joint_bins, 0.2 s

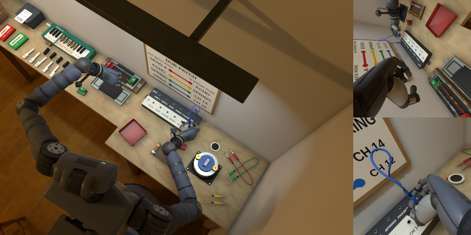R joints 24 20 -57 89 -36 -64 155, 613 -89 90, 77 43 -48, 48 -87 0, 0, tips 17 35 105, 19 56 107, 6 45 62, -10 43 56, -22 42 51. L joints 44 63 -40 97 90 -65 -90, 571 334 237, 57 12 -81, 10 97 22, 13, tips 17 -27 107, 17 -67 107, 6 -44 74, -10 -40 66, -21 -39 59. Torso joints 839. Base. Camera 53 -301 1647, 32 17 -93, 51 -86 2

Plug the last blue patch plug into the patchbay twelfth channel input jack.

128 130 129 128 129 131 129 0 128 128 128 128 128 128 128 128 128 128 128 128 128 128 128 128 128 128 128 128 128 128 34 128 128 128 128 128 128 128 128 128 128 128 128 128 128 128 128 128 128 128
